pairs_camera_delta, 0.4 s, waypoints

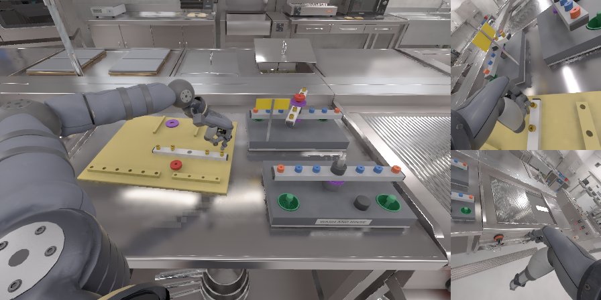R 516 113 97, 0 77 64, 66 -48 58, 96, tips 15 -12 123, 21 106 124, 4 106 125, -13 107 122, -28 104 102. L -14 -10 710, 0 77 64, -93 23 -28, 0, tips 21 -44 81, 17 -51 125, 6 -44 74, -10 -40 66, -22 -39 60. Base. Head 41 39. Camera 499, 0 -77 -64

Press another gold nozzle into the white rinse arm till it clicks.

R: position x=+1 y=+1 z=-1 rotation rx=+0.1 ry=+0.0 rz=+0.0 | L: position x=-42 y=-9 z=-1 rotation rx=+0.1 ry=+0.0 rz=+0.0 thumb thumb_x=+1 thumb_y=+0 thumb_z=+0 index index_x=+0 index_y=+2 index_z=+0 middle middle_x=+0 middle_y=+0 middle_z=+0 ring ring_x=+0 ring_y=+0 ring_z=+0 little little_x=+0 little_y=+0 little_z=+0 | base forward=+0 left=+0 turn_left=+0.0
